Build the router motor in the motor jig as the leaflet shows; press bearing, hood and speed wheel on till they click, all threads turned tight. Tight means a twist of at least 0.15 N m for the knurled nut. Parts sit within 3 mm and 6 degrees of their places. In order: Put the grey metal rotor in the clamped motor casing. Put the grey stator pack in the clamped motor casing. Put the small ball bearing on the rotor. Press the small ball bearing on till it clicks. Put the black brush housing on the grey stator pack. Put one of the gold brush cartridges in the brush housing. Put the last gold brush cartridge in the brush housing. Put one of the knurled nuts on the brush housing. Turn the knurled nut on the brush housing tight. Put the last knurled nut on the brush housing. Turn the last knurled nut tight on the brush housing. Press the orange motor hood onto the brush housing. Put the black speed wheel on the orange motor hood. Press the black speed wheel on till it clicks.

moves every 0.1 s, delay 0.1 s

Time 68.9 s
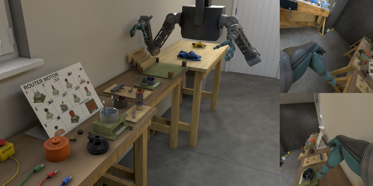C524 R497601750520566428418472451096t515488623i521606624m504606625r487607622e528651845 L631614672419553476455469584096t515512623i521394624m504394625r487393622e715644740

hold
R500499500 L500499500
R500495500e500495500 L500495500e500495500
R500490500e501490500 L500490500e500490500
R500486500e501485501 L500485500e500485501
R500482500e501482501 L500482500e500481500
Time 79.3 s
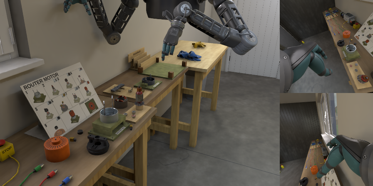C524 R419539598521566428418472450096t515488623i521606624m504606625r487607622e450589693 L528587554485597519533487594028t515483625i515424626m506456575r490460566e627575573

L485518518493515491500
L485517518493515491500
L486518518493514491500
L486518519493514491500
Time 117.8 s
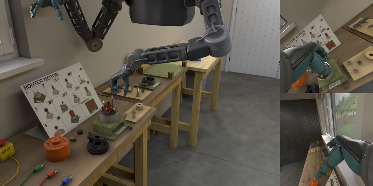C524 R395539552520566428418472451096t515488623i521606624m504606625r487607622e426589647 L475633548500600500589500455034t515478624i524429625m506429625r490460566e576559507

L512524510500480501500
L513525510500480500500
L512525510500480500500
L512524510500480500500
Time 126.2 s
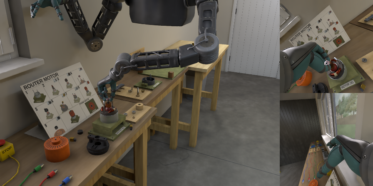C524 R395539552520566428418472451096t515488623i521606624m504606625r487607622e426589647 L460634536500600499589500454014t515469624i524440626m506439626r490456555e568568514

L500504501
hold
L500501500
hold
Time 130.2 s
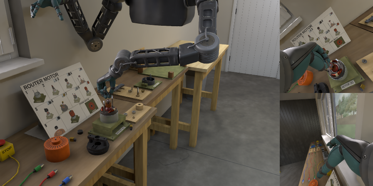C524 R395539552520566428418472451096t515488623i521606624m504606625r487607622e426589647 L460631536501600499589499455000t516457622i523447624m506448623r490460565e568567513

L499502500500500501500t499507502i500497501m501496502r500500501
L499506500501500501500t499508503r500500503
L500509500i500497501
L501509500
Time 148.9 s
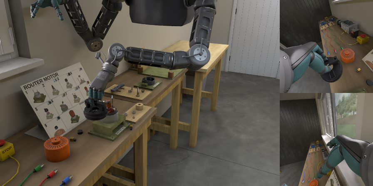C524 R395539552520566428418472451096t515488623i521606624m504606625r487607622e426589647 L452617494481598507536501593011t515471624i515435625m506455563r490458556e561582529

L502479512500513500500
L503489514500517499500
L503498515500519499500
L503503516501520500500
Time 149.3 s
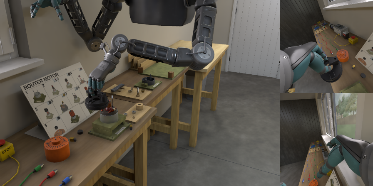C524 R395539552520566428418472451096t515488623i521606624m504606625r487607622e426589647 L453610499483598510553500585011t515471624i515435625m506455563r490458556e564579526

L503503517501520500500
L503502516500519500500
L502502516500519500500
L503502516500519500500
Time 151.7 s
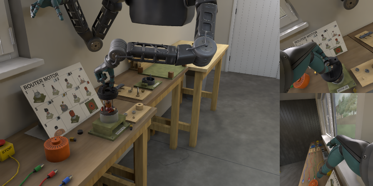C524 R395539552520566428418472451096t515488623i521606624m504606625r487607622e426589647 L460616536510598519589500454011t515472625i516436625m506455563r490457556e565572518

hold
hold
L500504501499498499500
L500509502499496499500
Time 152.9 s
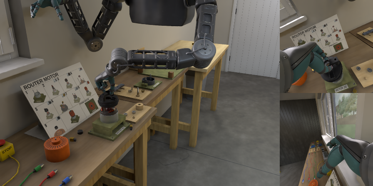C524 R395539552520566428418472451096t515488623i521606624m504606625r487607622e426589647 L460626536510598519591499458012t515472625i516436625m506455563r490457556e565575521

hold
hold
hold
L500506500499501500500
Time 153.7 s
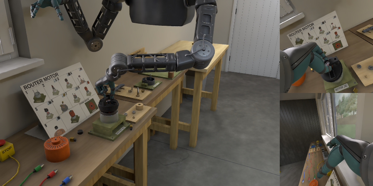C524 R395539552520566428418472451096t515488623i521606624m504606625r487607622e426589647 L460632536510598517590498457012t516472625i515436625m507455563r490457556e564577522

L501510500
L500507499
L500506499
hold
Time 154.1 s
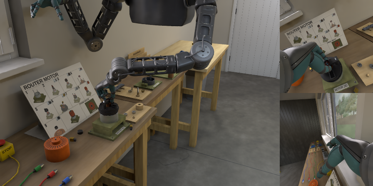C524 R395539552520566428418472451096t515488623i521606624m504606625r487607622e426589647 L460637536509598517590499457012t516472625i515436625m507455563r490457556e564578524

L500501500
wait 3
Lt501489497i502510497
Lt501500500i500501500
Lt500502500i500498500
Lt500504500i500496500
Lt500508500i500491500m500500502r500501502
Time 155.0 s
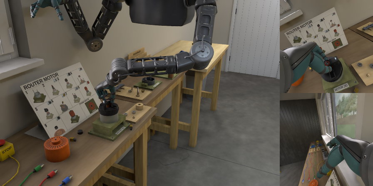C524 R395539552520566428418472451096t515488623i521606624m504606625r487607622e426589647 L460637536509598517590499457015t516474625i515434625m507455563r490457556e564578524

Lt499507500i500491500m500501507r500502506
Lt499504500i500495500m500502507r500503507
Lm500501507r500502506
Lm500500505r500501504
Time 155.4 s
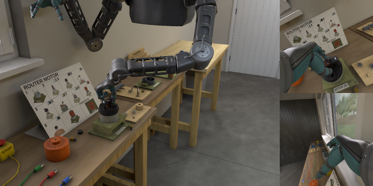C524 R395539552520566428418472451096t515488623i521606624m504606625r487607622e426589647 L460637536509598517590499457025t515481625i515425625m506457569r490460562e564578524

Lr500500503
Lm500500502
hold
hold
L500489500t500494500i500505500
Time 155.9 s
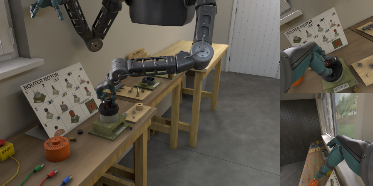C524 R395539552520566428418472451096t515488623i521606624m504606625r487607622e426589647 L460637536509598517590499457025t515481625i515426625m507457574r490460566e564578524

L501478500500499500500
L508468500499496501500i500505500e515492488
L516466501498492502500t500495499i500505499
L526480501497487503500t500499500i500501500
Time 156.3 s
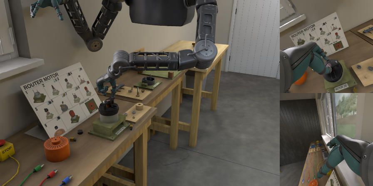C524 R395539552520566428418471451096t515488623i521606624m504606625r487607622e426589647 L462627536508598516592499460017t515475625i515431625m507457574r490460566e567576521

L531497502497483505500t500492498i501508498m500500499r500500499
L535508503497482505500t500501500i500499500m500500501r500500501
L535509502496482505500r500500501
L534511502496482505500i499496501
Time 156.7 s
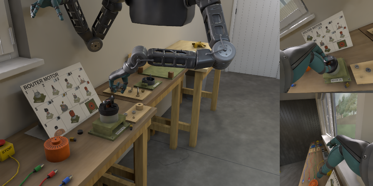C524 R395539552521566428418472451096t515488623i521606624m504606625r487607622e426589647 L475626537498599511599504484011t515472624i516434625m507457574r490460566e586577522

L533517502496482505500
L524532502497487504500r500500499
L513546501499493502500
L504554500499497501500
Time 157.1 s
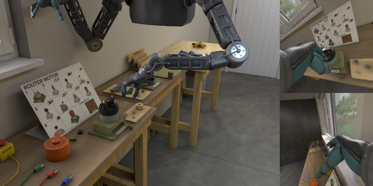C524 R395539552521566428418472451096t515488623i521606624m504606625r487607622e426589647 L486636538490599505599510505015t515474624i515431625m507457575r490460566e604580532

L501554500
L500548500500500500500
L500540500
L500528499
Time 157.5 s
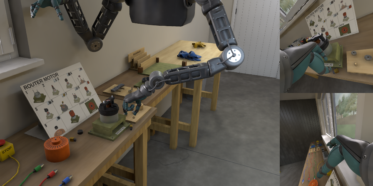C524 R395539552520566428418472451096t515488623i521606624m504606625r487607622e426589647 L487657538489599505599510506015t515474624i515431625m507457575r490460566e603584538

L500517500
L500507500
hold
hold
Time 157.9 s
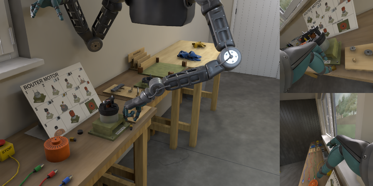C524 R395539552520566428418472451096t515488623i521606624m504606625r487607622e426589647 L487664538489599505599511506015t515474624i515431625m507457575r490460566e600586539

hold
hold
L500506499t500496500i500504500
L500513499
L501516500500500499500t500499500i500502500
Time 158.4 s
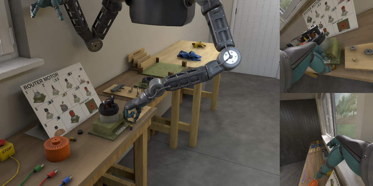C524 R395539552520566428418472451096t515488623i521606624m504606625r487607622e426589647 L487666538489599505599510506013t515473624i515433625m507457575r490460566e600586539

L501515500t500492498i501508498m500500498r500500499
L500513500t500497499i501504499m500500499r499500500
L500511500t501490497i502511497m500500497r500500498
L500509500t501485495i502515495m500500497r500500497
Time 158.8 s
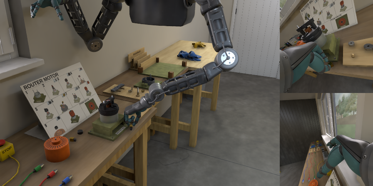C524 R395539552520566428418472451096t515488623i521606624m504606625r487607622e426589647 L487671538490599505599510506004t515467623i516439624m507457573r490460565e598587540

L500508500t500505501i499495501m500500501r500500501
Lt499501501i499498501m500500501r500500501
Lm500499500r500499500
Lt500504501i499494502m499500501r500500501
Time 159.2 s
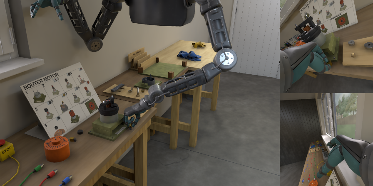C524 R395539552520566428418471451096t515488623i521606624m504606625r487607622e426589647 L487673538489599505599510506002t515466623i516441624m507457573r490460565e597588540

Li499493502
Lt500504501
Lt500502501i499494502m500500501
hold
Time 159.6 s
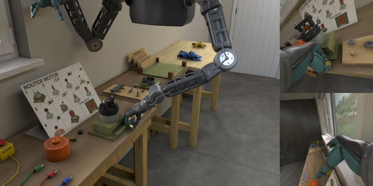C524 R395539552520566428418472451096t515488623i521606624m504606625r487607622e426589647 L487674537490599504599510506007t515470624i516438625m506457574r490460566e597588540

Li499494501
Li499494501
L500500501i499493501
L500497501
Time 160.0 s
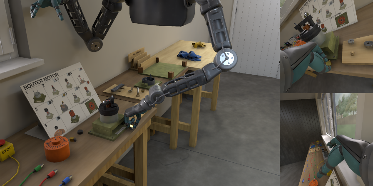C524 R395539552520566428418472451096t515488623i521606624m504606625r487607622e426589647 L488674537490599504599510506009t515471625i515438625m506457574r490460566e597588540

L499494501
L498491500
L499491500
L501492500i500503500
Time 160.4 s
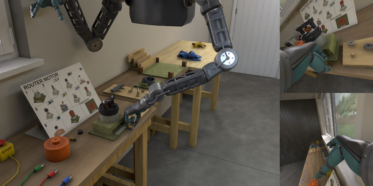C524 R395539552520566428418472451096t515488623i521606624m504606625r487607622e426589647 L487671538490599505599510506012t515471625i515432626m506457575r490460566e598588540

L501494500
Li501504499
Li500502499
hold
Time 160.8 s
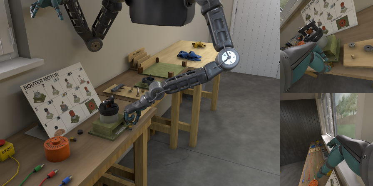C524 R395538552520566428418472451096t515488623i521606624m504606625r487607622e426589647 L488669537490599505599510506010t515471625i515435626m506457574r490460566e599587540

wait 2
L500490500t500508500i500492500
L500479501
L500472501499495499500i500493500
L500472500498489498500
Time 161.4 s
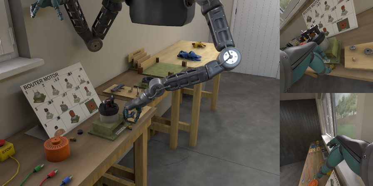C524 R395538552520566428418472451096t515488623i521606624m504606625r487607622e426589647 L488663537490599504599510507019t515477625i515429625m506457574r490460566e600586539

L500484501498485498500
L500497499498482498500
L500505500498481498500
L500505500497481498500
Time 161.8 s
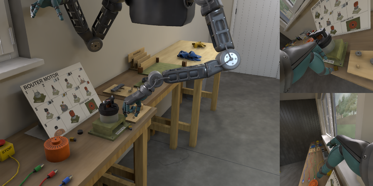C524 R395539552520566428418472451096t515488623i521606624m504606625r487607622e426589647 L488658537493600500595507530021t515479625i515428625m506457574r490460566e603591550

L500505500497481497500
L500505501498481497500
L500506500498481497500e487509531
L500506500497481497500e485507529
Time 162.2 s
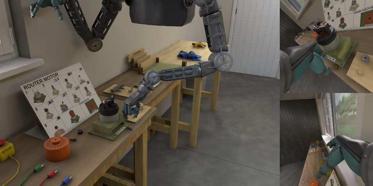C524 R395538552520566428418472451096t515488623i521606624m504606625r487607622e426589647 L488660537498600495584505555021t515479625i515428625m506457574r490460566e599596565

L500505500497481497500
L499505501498481497500
L500506499499481497500e481504519
L499505499500481497500e482503506
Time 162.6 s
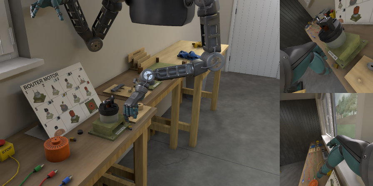C524 R395539552520566428418472451096t515488623i521606624m504606625r487607622e426589647 L488663537504600493565503576021t515479625i515428625m506457574r490460566e592599577

L500505499500481497500e481503505
L499505499500481497500e478502510
L500506500500482496500
L500505499500482496500
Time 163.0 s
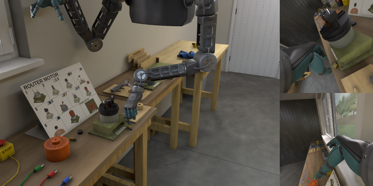C524 R395539552520566428418472451096t515488623i521606624m504606625r487607622e426589647 L488665537510599495542501591021t515479625i515428625m506457574r490460566e583600581

L500505500500481496500
L500505500500482497500
L500505499500484497500e481500499
L500504499500487498500e486500490
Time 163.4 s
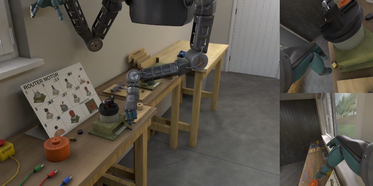C524 R395539552520566428418471451096t515488623i521606624m504606625r487607622e426589647 L489667537515599498519499598021t515479625i515428625m506457574r490460566e573600586

L499502499500491498500e491500489
L500501500500495499500
hold
L500500500500499500500
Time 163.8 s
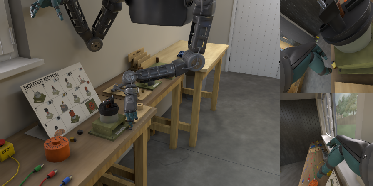C524 R395539552520566428418471451096t515488623i521606624m504606625r487607622e426589647 L489668537518598500504499600021t515479625i515428625m506457574r490460566e569600582

hold
L500500500
hold
hold
hold
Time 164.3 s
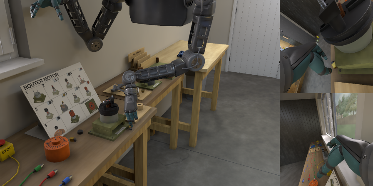C524 R395539552520566428418472451096t515488623i521606624m504606625r487607622e426589647 L489668537518598500504499600021t515479625i515428625m506457574r490460566e568600583

L500506501500499500500e499500493
L501511502500498499500e498500490
L501513501501498499500e497500491
L500512501501498500500e497500492
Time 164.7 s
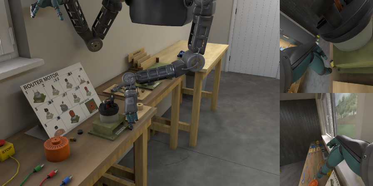C524 R395539552520566428418472451096t515488623i521606624m504606625r487607622e426589647 L489671537519598501502499600021t515479625i515428625m506457574r490460566e568600580

L499510500e497499492
L497508499e496499491
L496505499e496499491
L496503500e496499492
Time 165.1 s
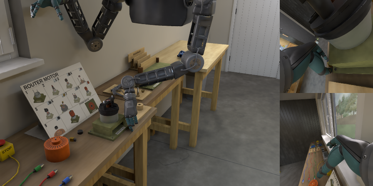C524 R395539552520566428418471451096t515488623i521606624m504606625r487607622e426589647 L488675537519598501500499600021t515479625i515428625m506457574r490460566e566600577

hold
L499501500
hold
hold
L499502500
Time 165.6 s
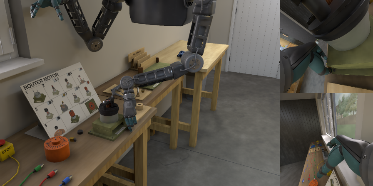C524 R395539552520566428418472451096t515488623i521606624m504606625r487607622e426589647 L488675537519598501500499600021t515479625i515428625m506457574r490460566e565599575

L498502500
hold
L499502501i500499501
Li500498501
hold
Lt500494500i500505500
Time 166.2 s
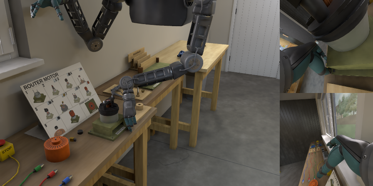C524 R395539552520566428418472451096t515488623i521606624m504606625r487607622e426589647 L487675537519598501500499600021t515479624i515429625m506457574r490460566e565599575

hold
Lt500495500i500506500
Lt500495500i501507500
Lt500495500i501508500
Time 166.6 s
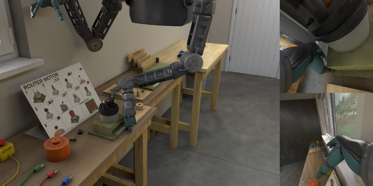C524 R395539552520566428418472451096t515488623i521606624m504606625r487607622e426589647 L487675537519598501500499600015t515473625i514430626m506457574r490460566e565599574

Lt500500499i501507499
Lt500496499i501508498m500500499
Lt501492498i502512497m500500497r500499498
Lt501487497i502514496r500500497
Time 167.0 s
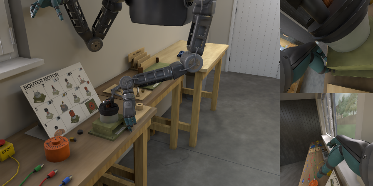C524 R395539552520566428418471451096t515488623i521606624m504606625r487607622e426589647 L487675536518598501500499600013t515472624i514432626m506457574r490460566e565599574

Lt501488497m500500497
Li502514496m500500497r500500497
Lm500500497r500500497
Lm500500497
L501501502m500500497r500499497
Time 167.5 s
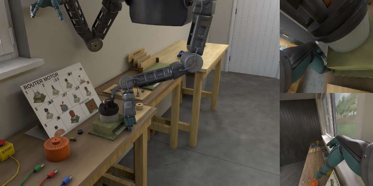C524 R395538552520566428418471451096t515488623i521606624m504606625r487607622e426589647 L487675537518598501500499600012t515471624i515433626m506457569r490460561e565599574

L501494502
L501486501m500500497r500499497
L499476498500500502500t501492498i502510498m500500497
L497473495500501504500t501495499i501507499m500499498r500499499
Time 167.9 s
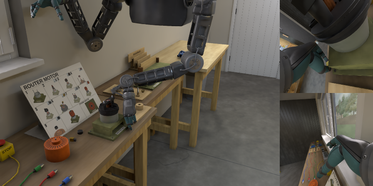C524 R395539552520566428418472451096t515488623i521606624m504606625r487607622e426589647 L487672537518598501500499600012t515471624i515433626m506457566r490459558e566600575

L495478489500501509500t501494499m500499500
L492486482500501515500m500499502r500500501
L491493478500501518500m500500502r500500502
L489497478500501518500
